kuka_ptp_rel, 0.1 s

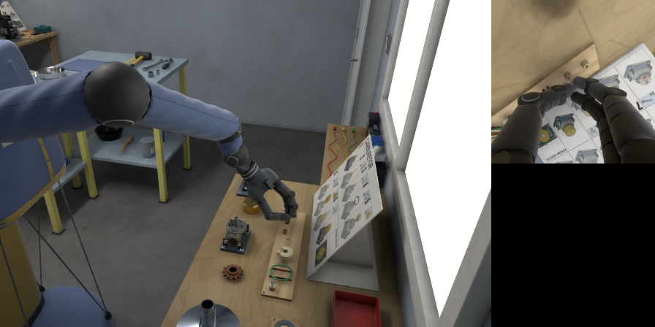R joints 109 9 -125 93 -51 -23 125, 953 69 49, 64 3 -76, 50 74 45, 0, tips 0 -10 177, 15 8 178, -15 6 177. Torso joints 602. Base. Camera 943 -959 810, -11 86 -50, 99 14 2

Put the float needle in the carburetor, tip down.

PTP_REL {A1 1.15, A2 0.29, A3 0.01, A4 0.88, A5 -0.33, A6 0.62, A7 0.52}
SET_torso({t1 1.5})
